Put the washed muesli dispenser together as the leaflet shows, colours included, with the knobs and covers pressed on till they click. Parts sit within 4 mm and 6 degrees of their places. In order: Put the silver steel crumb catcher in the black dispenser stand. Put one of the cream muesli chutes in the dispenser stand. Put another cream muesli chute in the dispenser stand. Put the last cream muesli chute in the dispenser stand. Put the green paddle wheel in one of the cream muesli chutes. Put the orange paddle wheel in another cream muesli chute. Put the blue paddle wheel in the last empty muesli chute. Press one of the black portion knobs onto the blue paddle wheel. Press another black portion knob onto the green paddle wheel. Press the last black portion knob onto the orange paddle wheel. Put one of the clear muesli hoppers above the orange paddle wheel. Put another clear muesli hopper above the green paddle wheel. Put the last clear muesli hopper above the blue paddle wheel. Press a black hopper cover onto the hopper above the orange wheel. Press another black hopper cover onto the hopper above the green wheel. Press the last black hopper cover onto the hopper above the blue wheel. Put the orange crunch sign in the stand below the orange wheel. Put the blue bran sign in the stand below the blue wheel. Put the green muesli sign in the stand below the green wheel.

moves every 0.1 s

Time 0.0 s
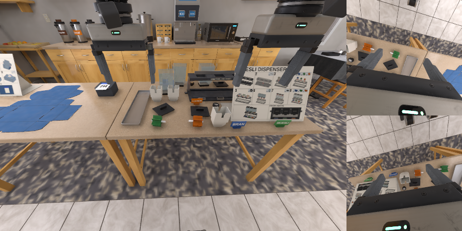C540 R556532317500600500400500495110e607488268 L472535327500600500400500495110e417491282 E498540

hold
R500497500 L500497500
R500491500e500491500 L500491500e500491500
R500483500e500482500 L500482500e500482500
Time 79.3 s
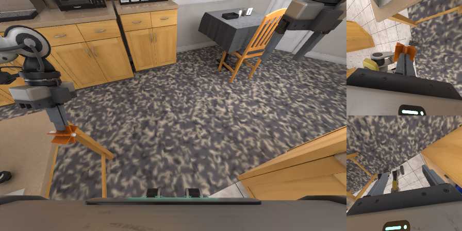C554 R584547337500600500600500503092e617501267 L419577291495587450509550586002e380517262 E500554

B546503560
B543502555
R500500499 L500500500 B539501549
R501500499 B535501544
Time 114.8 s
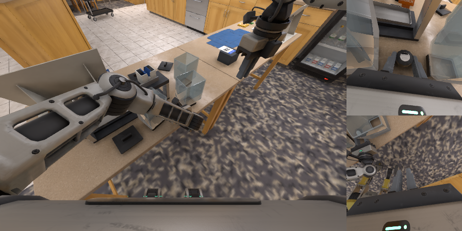C554 R562563336500600500590500544012e610507283 L498624350455553572585500553040e466551301 E500554

L507495492
L514491485
L519488480
L521484477
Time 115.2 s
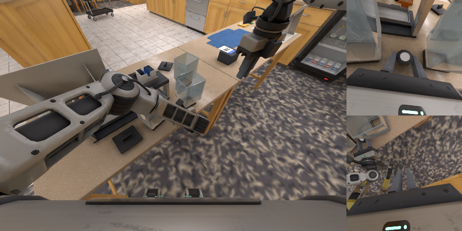C554 R562563336500600500590500544012e610507283 L503621344455553572585500553040e469549301 E500554

L519480478498500499500
L514472483496500498500
L510463490494500496500
L505456495492499495500
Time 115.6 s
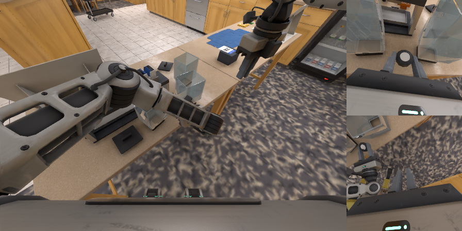C554 R562563336500600500590500544012e610507283 L510609336457558569585500553040e469542302 E500554

L501451498490499494500
L501449499489500494500
Re500501500 L501448499489500494500e482462506
L501448499490500494500e484457503
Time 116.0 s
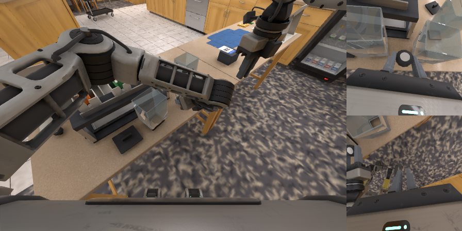C554 R562563336500600500590500544012e610507283 L510587336463572559585500553040e461528306 E500554

L500449498490500494500e486453499
L498452498490500494500e484460497
L493457499489500493500e479467496
L479470500489499493500e467475497
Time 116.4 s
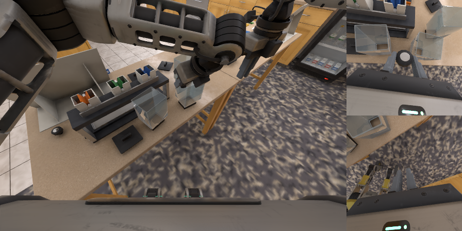C554 R562562336500600500590500544012e610507283 L509566335471583547585500553040e453510305 E500554

L466483500490499494500e456487498
L455494501490500494500e447498497
L450499502489500494500
L448502501489500494500
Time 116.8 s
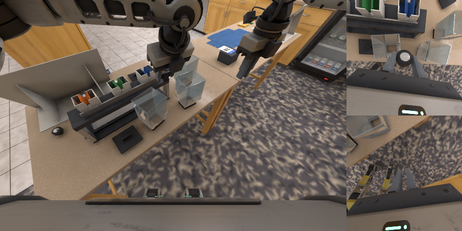C554 R562563336500600500590500544012e610507283 L491562335479592533585500553040e432508303 E500554

L448502501490500494500
L447501501490500494500
L447501501489500494500
L448501501489500494500
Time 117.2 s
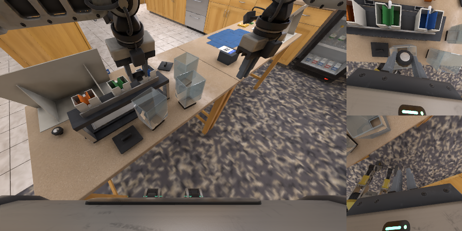C554 R562563336500600500590500544012e611507283 L469563335489598519585500553040e409512295 E500554

L449500501490499494500
L450500501490499494500
L454500501491500495500
L466500501493500497500
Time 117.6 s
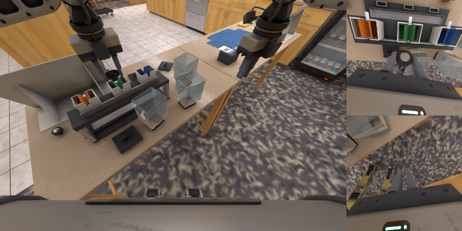C554 R562563336500600500590500544012e611507283 L448563335498600504585500553040e395517285 E500554

L479500500496500498500
L491500500498500499500
hold
hold
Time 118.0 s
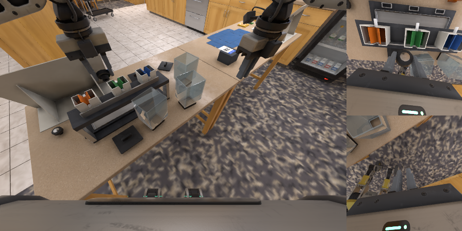C554 R562563336500600500590500544012e610507283 L442563335500600500585500553040e393517283 E500554

hold
R506496500
R514490500
R526483500
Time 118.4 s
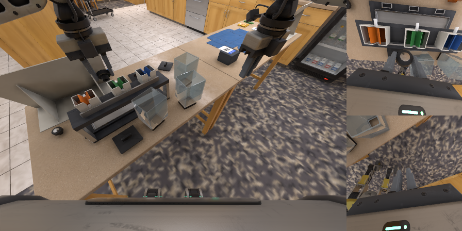C554 R565561336500600500590500544012e612507282 L442563335500600500585500553040e393517283 E500554

R535477499 L500500500
R538475499
R536476500
R527482500
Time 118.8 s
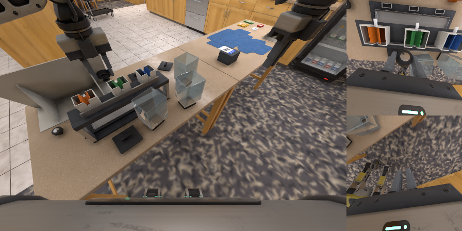C554 R580551336500600500590500544012e617506275 L442563335500600500585500553040e393517283 E500554

R517489500
R508495500
hold
R500500500
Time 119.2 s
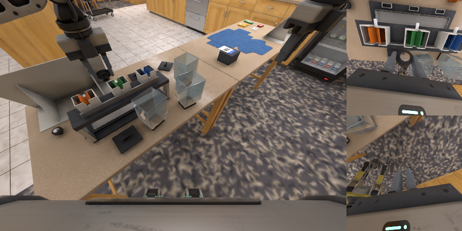C554 R584548336500600500590500544012e618506274 L442563335500600500585500553040e393517283 E500554

hold
hold
B496500506
B489500515
B479500526
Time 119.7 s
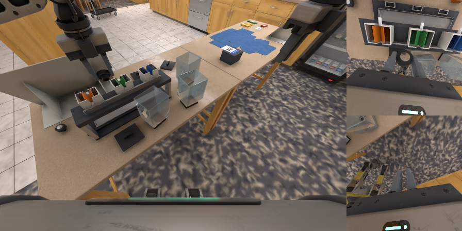C555 R584548336500600500590500544012e618506273 L442563335500600500585500553040e393517285 E500554

R499499499 L499499498 B471499536
R499499499 B463498546
B457498554
R499499499 L499499499 B451497562
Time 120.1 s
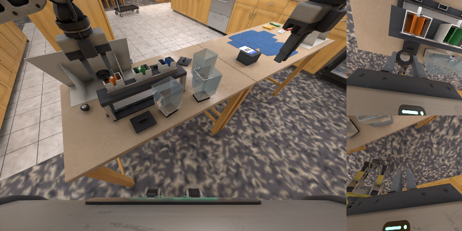C554 R584548337500600500590500544012e619506274 L442563335500600500585500553040e394517288 E500554

B446497568
R499500500 B441496573
R500500500 B439496577
L500500499 B437495580
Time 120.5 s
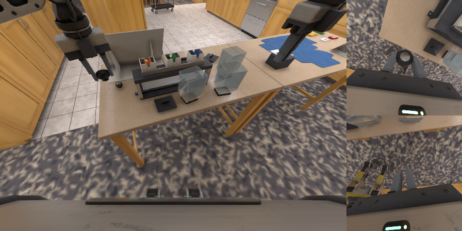C554 R584548337500600500590500544012e619506274 L441563335500600500585500553040e395518289 E500554

B437495580
B437495579
B439496577
B442496574
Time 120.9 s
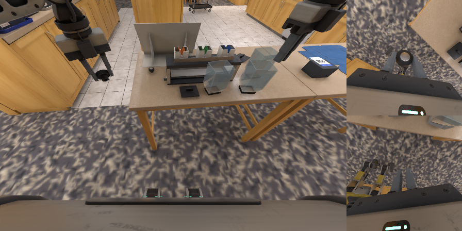C554 R584548337500600500590500544012e619506274 L441563335500600500585500553040e394518289 E500554

B446496569
B451497562
B457498554
L501500501 B464499546
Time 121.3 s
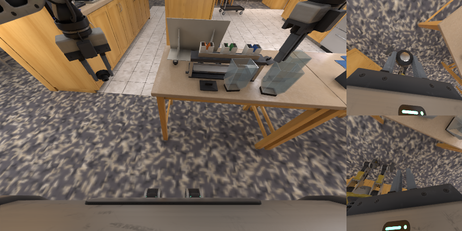C554 R584548337500600500590500544012e618506274 L441563335500600500585500553040e394518287 E500554

R501501500 B471499536
B479499526
L502500501 B488500515
R502500501 B497500507
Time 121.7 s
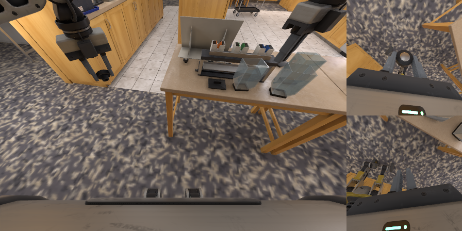C554 R584548337500600500590500544012e618506274 L442562335500600500585500553040e393518284 E500554

L501501502 B505500507
B512500515
B518501526
R498501501 L498501501 B525501536
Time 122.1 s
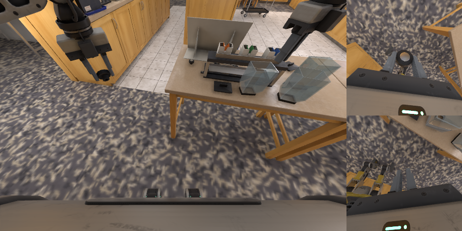C554 R584548337500600500590500544012e618506271 L442563335500600500585500553040e394517283 E500554

B532501545
R499501502 B538502553
L499500500 B543503560
B547503567
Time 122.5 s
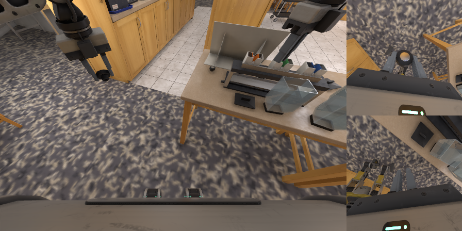C554 R584548337500600500590500544012e619506269 L441563335500600500585500553040e394518283 E500554

B551503572
B554504576
R499500500 B556504579
L499501500 B557504581
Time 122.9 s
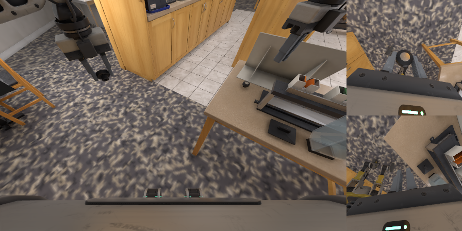C554 R584548337500600500590500544012e619506267 L441563335500600500585500553040e394518283 E500554

R499499500 B558504581
B557505580
B556504578
B553504575
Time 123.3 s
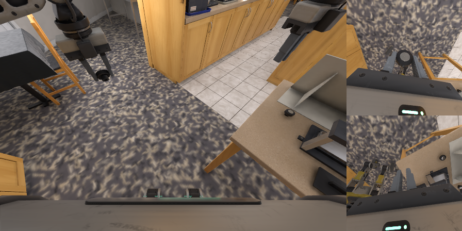C554 R584548337500600500590500544012e619506268 L441563335500600500585500553040e394518283 E500554

B550503571
B546503565
B541502558
B536502550
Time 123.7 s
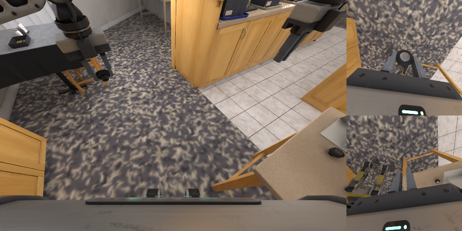C554 R584548337500600500590500544012e618506270 L441563335500600500585500553040e394518283 E500554

B530501542
R501500499 L501499500 B523501533
B516500524
R501500498 B510500514
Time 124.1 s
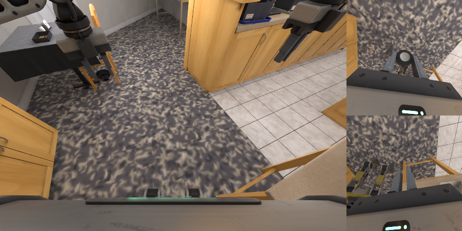C554 R584548337500600500590500544012e618506273 L442563335500600500585500553040e393517283 E500554

R501499498 L501500500
L501500500 B503500498
B505500495
B510500493
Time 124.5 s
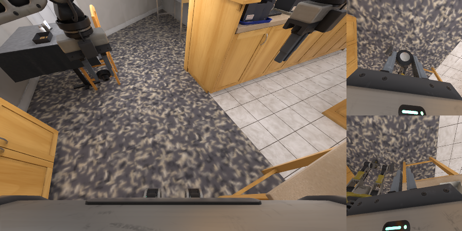C554 R584548336500600500590500544012e617506274 L442563335500600500585500553040e393518283 E500554

R500501501 B514500490
B517500488
B520500485
B524499483
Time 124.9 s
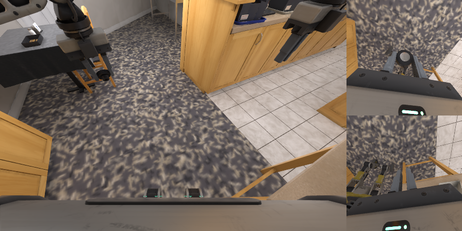C554 R584548336500600500590500544012e617506273 L442563335500600500585500553040e392518281 E500554

B528499480
R501501501 B531499478
B533500476
B536499473
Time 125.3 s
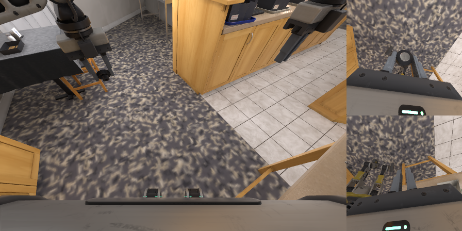C554 R585548336500600500590500544012e617506273 L442563335500600500585500553040e392518280 E500554

B540499471
L501500501 B543499469
B546499466
B549498464
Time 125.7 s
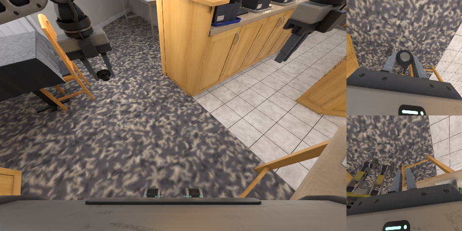C554 R585548336500600500590500544012e617506273 L442563335500600500585500553040e392518279 E500554

R501500500 B552498462
B554498461
B556498459
B559498457
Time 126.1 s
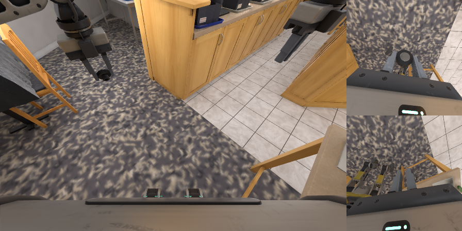C554 R585548336500600500590500544012e617506272 L442563335500600500585500553040e392518278 E500554

L501500500 B562497455
B564497454
B565497452
B567497451
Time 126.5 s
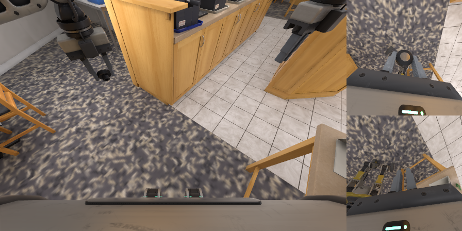C554 R585548336500600500590500544012e617506272 L442563335500600500585500553040e392517278 E500554

R500500499 B569497450
B570497449
B571497447
B573496446
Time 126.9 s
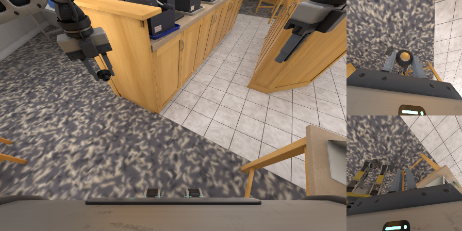C554 R585548336500600500590500544012e617506272 L442563335500600500585500553040e392518277 E500554

B574496446
B575496446
B576496445
B577496444
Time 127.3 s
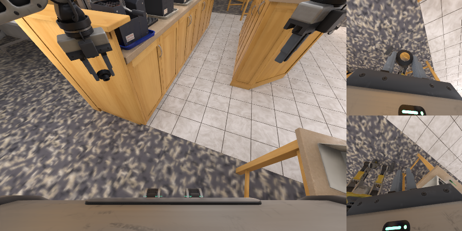C554 R585548336500600500590500544012e617506272 L442563335500600500585500553040e392518277 E500554

B577496444
B577496444
B577496443
B577496443
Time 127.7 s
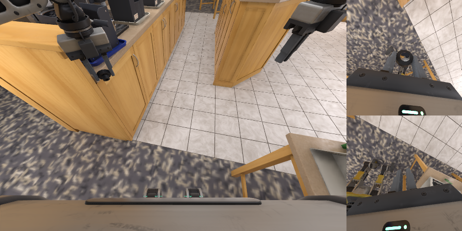C554 R585548336500600500590500544012e617506272 L442563335500600500585500553040e392517277 E500554

B576496444
B576496445
B576496445
B575497445
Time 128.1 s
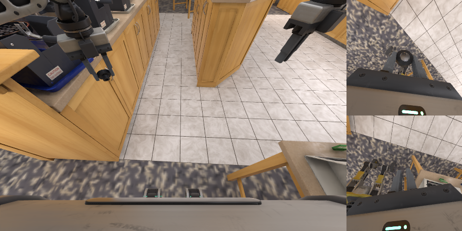C554 R585548336500600500590500544012e617506272 L442563335500600500585500553040e392517277 E500554

B574497445
B573496446
B572496448
B571497449
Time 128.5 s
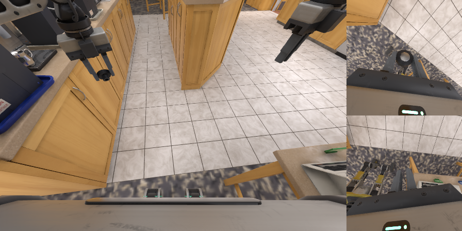C554 R585548336500600500590500544012e617506272 L442563335500600500585500553040e392517277 E500554

B569497449
B567497450
B565497452
B564497454
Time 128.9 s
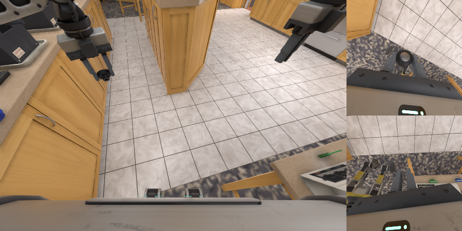C554 R585548336500600500590500544012e617506272 L442563335500600500585500553040e392517278 E500554

R500500500 B562498455
B559498457
B556498459
B554498460
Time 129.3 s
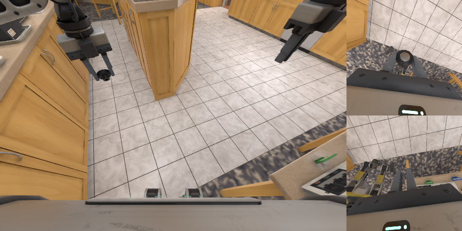C554 R585548336500600500590500544012e617506272 L442563335500600500585500553040e392517279 E500554

B552498462
B550498464
B547499466
B543499468
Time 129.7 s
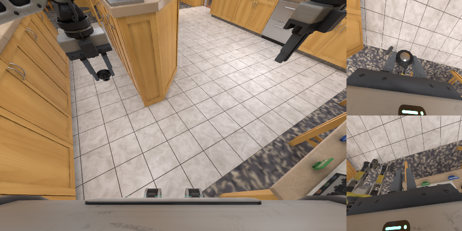C554 R585548336500600500590500544012e617506272 L442563335500600500585500553040e392517279 E500554

B540499471
B537499473
R500500500 B534499475
B531499478
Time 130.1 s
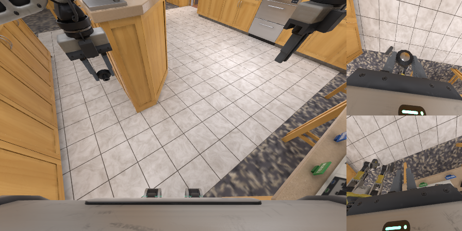C554 R585548336500600500590500544012e617506273 L442563335500600500585500553040e393517281 E500554

B527500480
B524500482
R499500500 L499500499 B521500485
B517500488
